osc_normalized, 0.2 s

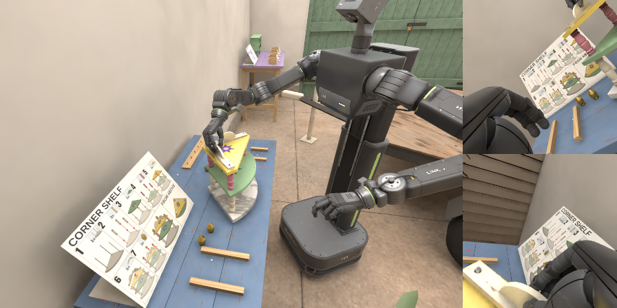R 658 60 283, -5 42 -91, 90 42 14, 2, tips 14 30 104, 18 46 106, 4 44 105, -10 40 102, -23 41 92. L 422 380 175, 48 -13 -87, -84 23 -50, 36, tips 13 -15 104, 20 -63 106, 5 -63 105, -8 -34 56, -18 -33 50. Base. Camera 814 753 729, -24 -80 -55, -95 31 -4

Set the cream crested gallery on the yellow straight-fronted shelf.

[-0.001, -0.001, -0.004, 0.000, 0.000, 0.000, 0.94, 0.010, -0.105, 0.041, 0.003, 0.081, 0.031, -0.002, 0.028, 0.012, -0.003, 0.031, 0.012, -0.001, 0.007, 0.000, 0.000, 0.000, 0.000, 0.000, 0.000, 0.000, 0.11, 0.000, 0.000, 0.000, 0.000, 0.000, 0.000, 0.000, 0.000, 0.000, 0.000, 0.000, 0.000, 0.000, 0.000, 0.000, 0.000, 0.000, 0.000]
